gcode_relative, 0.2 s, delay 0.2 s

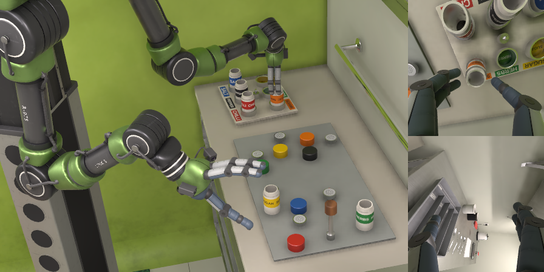R 532 -257 405, 98 -6 -20, 20 -2 98, 126, tips 0 -75 146, 12 74 147, -12 74 147. L 359 657 98, 0 0 -100, -14 99 0, 54, tips 0 36 145, 12 -35 146, -12 -35 146. Base. Camera 836 -1209 1246, -31 76 -57, 95 31 -10

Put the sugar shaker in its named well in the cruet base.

T2 G91 G1 X9.6 Y-45.8 Z3.7 A0.1 B-0.1 C-4.4 S54.9
